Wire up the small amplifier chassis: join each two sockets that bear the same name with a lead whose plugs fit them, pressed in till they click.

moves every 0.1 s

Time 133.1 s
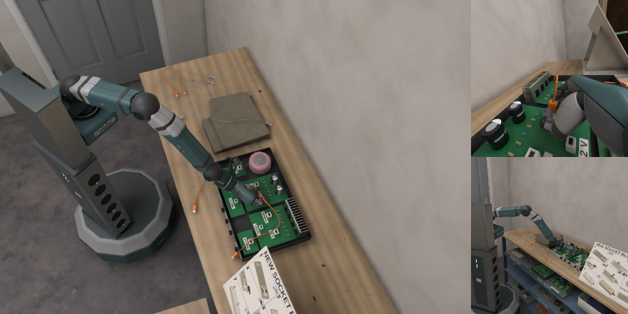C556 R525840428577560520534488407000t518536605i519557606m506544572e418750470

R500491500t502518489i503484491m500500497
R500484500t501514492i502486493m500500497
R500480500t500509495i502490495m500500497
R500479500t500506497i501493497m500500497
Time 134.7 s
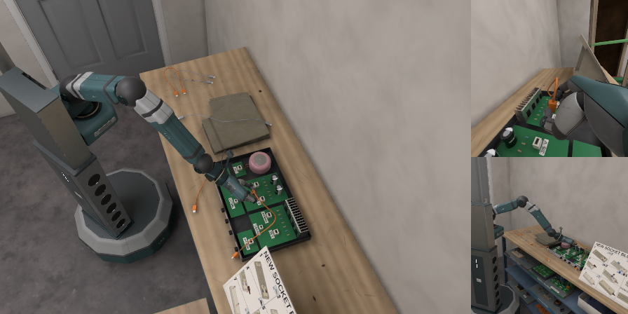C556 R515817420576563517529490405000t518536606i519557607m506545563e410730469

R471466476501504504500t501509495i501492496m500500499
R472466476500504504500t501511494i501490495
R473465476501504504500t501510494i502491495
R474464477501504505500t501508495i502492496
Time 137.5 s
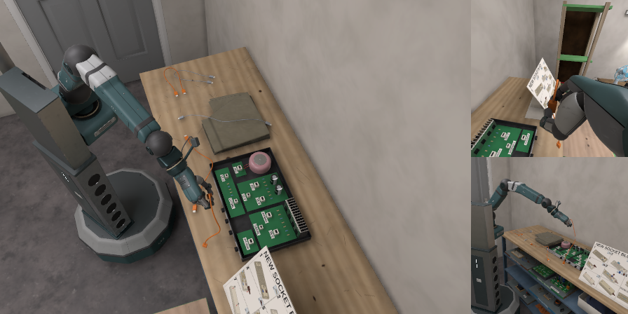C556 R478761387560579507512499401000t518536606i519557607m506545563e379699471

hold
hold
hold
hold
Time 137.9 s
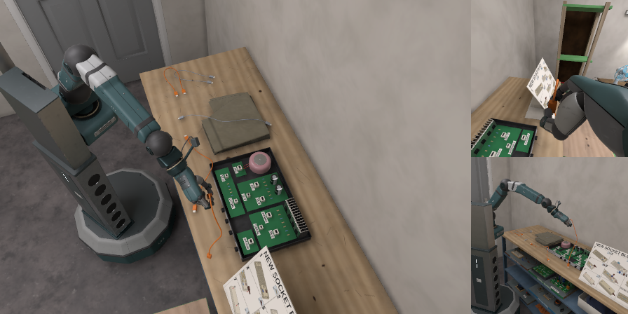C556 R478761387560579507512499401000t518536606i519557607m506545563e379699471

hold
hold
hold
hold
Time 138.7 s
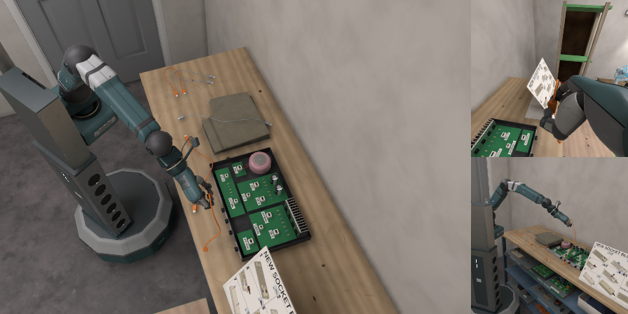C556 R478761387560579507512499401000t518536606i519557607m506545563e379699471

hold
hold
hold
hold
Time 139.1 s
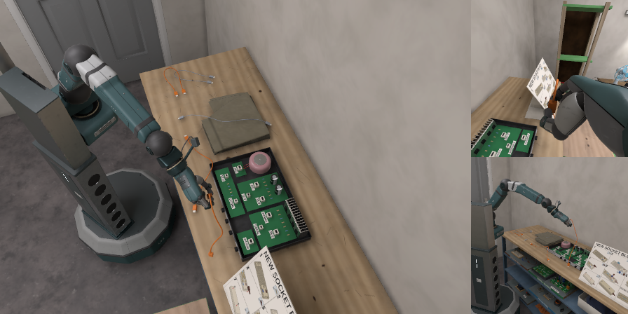C556 R478761387560579507512499401000t518536606i519557607m506545563e379699471

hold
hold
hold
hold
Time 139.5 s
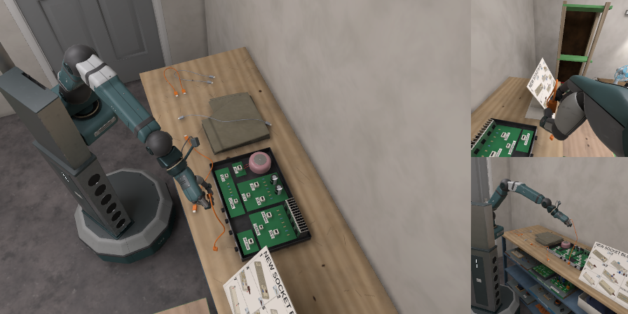C556 R478761387560579507512499401000t518536606i519557607m506545563e379699471

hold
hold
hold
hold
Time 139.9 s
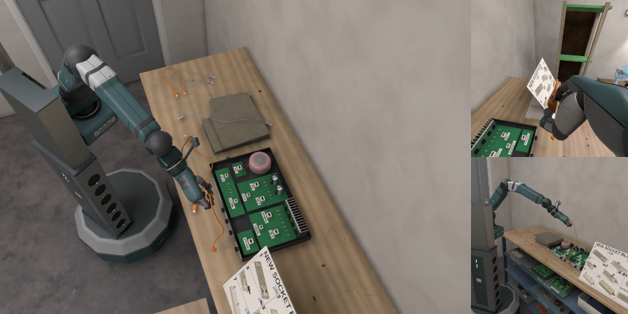C556 R478761387560579507512499401000t518536606i519557607m506545563e379699471

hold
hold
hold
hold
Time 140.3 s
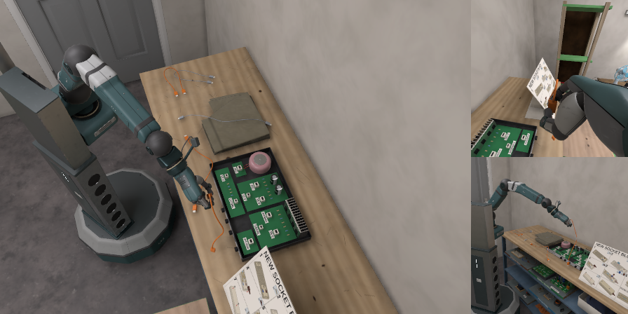C556 R478761387560579507512499401000t518536606i519557607m506545563e379699471

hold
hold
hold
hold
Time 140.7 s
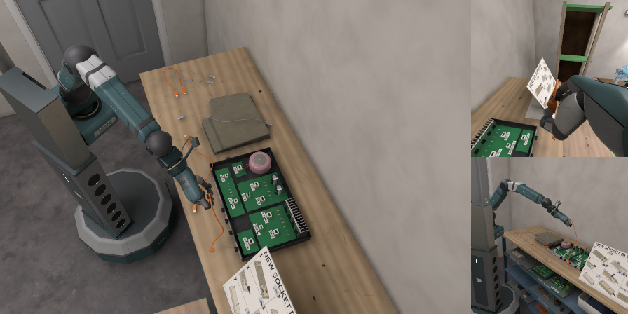C556 R478761387560579507512499401000t518536606i519557607m506545563e379699471

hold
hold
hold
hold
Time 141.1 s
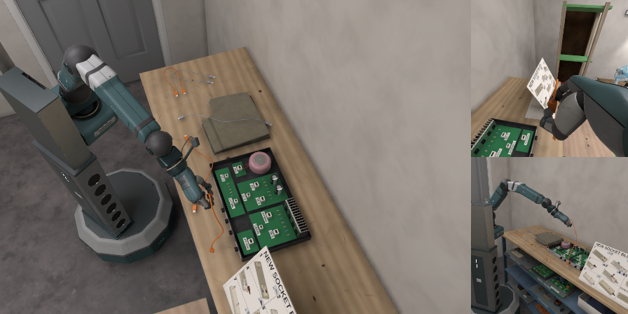C556 R478761387560579507512499401000t518536606i519557607m506545563e379699471

R501502498
R501504495
R502506491500501500500
R504508488
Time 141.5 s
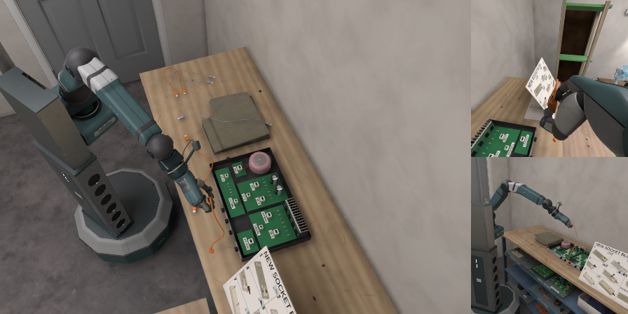C556 R479763385560579507512499401000t518536606i519557607m506545563e380700469

R504510490500501500500
R503512493
R502512496
R503513499
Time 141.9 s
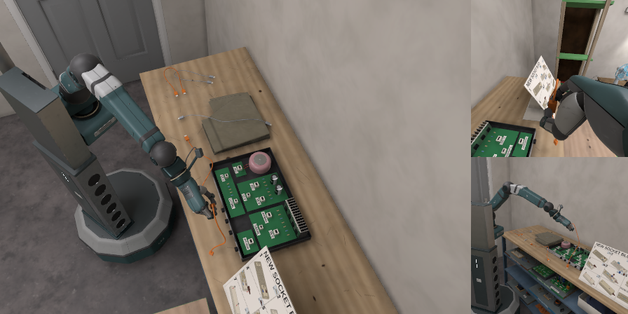C556 R481768381561579506511499401000t518536606i519557607m506545563e383703466

R506517502500499500500
R508521504
R507524508500499500500
R505525513501498501500
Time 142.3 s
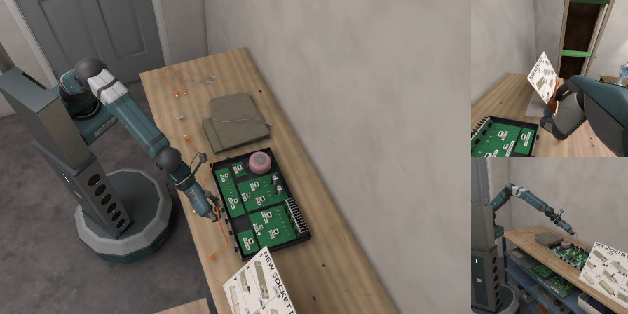C556 R484778384560579508513500401000t518536606i519557607m506545563e386706465

R505526519501497501500
R504529525500497501500t502508495
R504533530501496501500
R503536532501495502500
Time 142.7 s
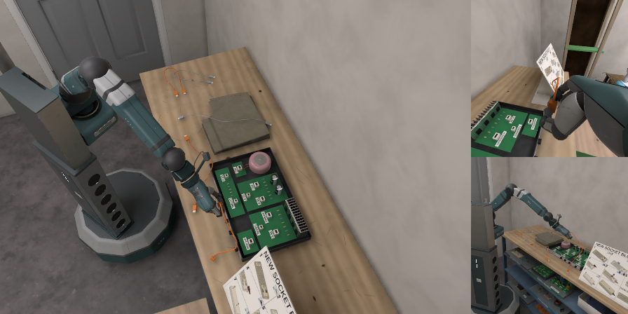C556 R485791395558580512518501402000t519536606i519557607m506545563e388707467

R499541528501496502500
R495545524500497502500
R491548519500498501500t500509495i501492497
R488548516500498501500
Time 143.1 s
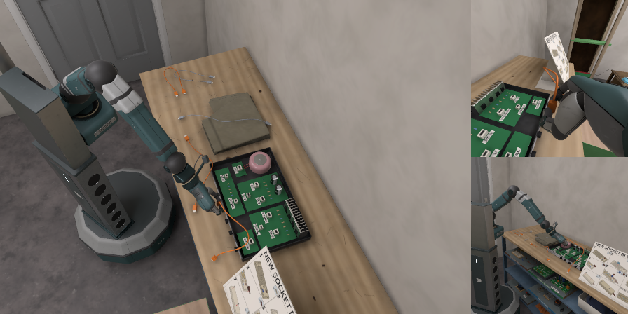C556 R482811405556582514523502403000t519536606i519557607m506545563e392710466

R487546512499499501500
R485544509
R485543507
R486542505500500501500
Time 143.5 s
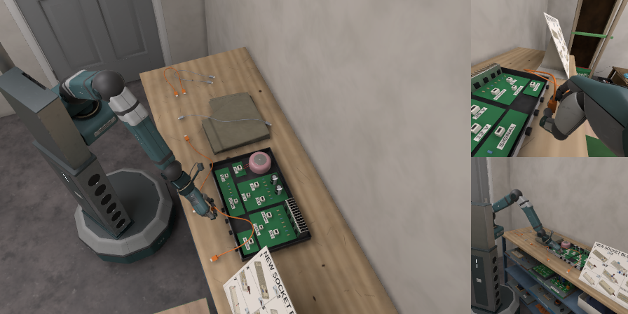C556 R476830409555582514523501403000t518536606i519557607m506545563e396717463

R487539502
R489535500500501500500
R491529499500501500500
R494524498
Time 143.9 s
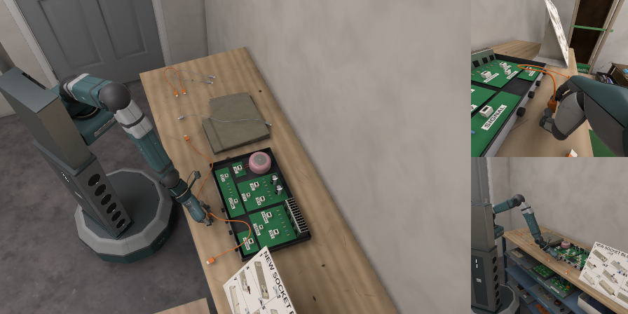C556 R472844409555583513522501403000t518536606i519557607m506545563e400726458

R497517498
R499511499
hold
hold
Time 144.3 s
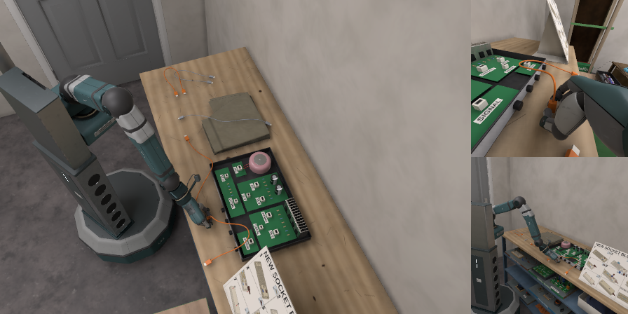C556 R472849408555583513522501402000t518536606i519557607m506545563e401730457

hold
hold
R500500500
hold
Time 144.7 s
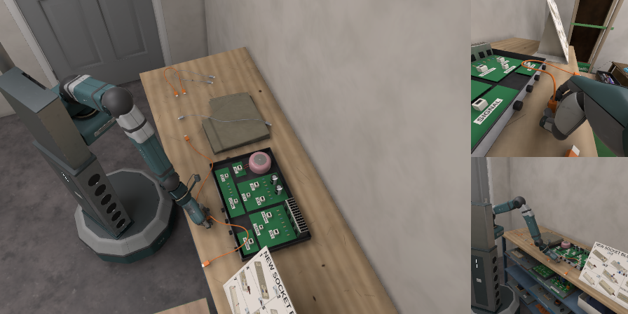C556 R472849408554583513522501402000t518536606i519557607m506545563e401730457

hold
hold
hold
hold
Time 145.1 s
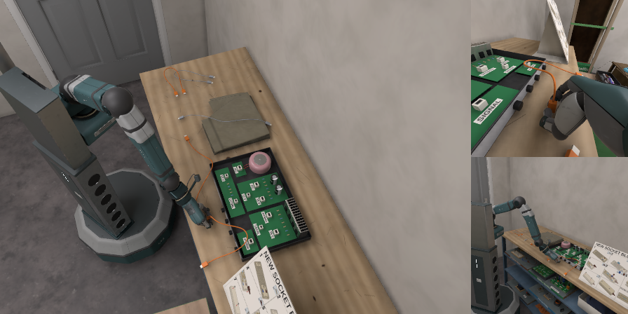C556 R472849408554583513522501402000t518536606i519557607m506545563e401730457

hold
hold
hold
hold
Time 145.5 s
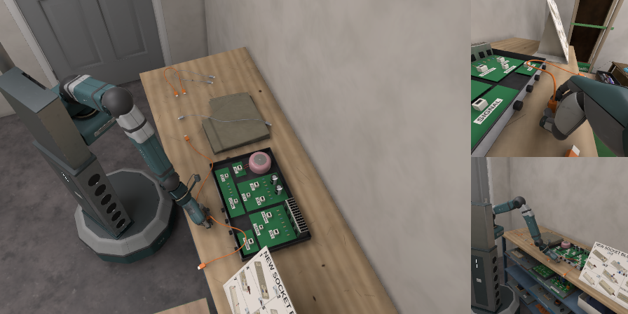C556 R472849408554583513522501402000t518536606i519557607m506545563e401730457

hold
hold
hold
hold
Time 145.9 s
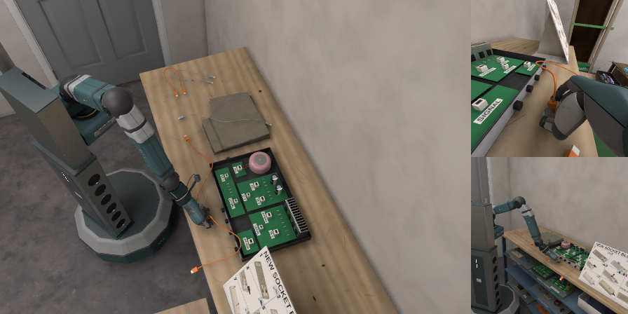C556 R472849408554583513522501402000t518536606i519557607m506545563e401730457

hold
hold
hold
hold
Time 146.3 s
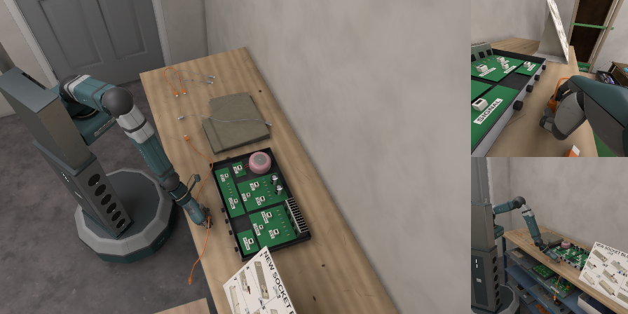C556 R472849408555583513522501402000t518536606i519557607m506545563e401730457

hold
Ri502491496
hold
hold
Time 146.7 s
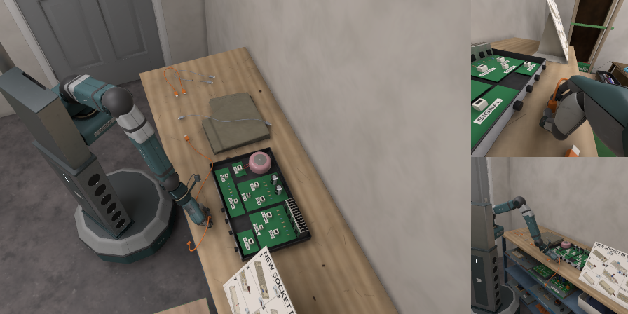C556 R472849408555583513522501402000t518536606i519557607m506545563e401730457

hold
hold
hold
hold
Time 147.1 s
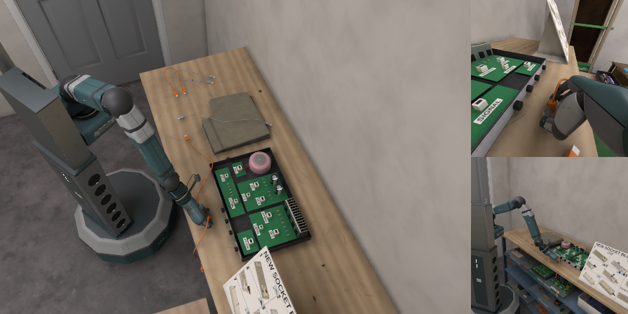C556 R472849408555583513522501402000t518536606i520557607m506545563e401730457

hold
hold
hold
hold
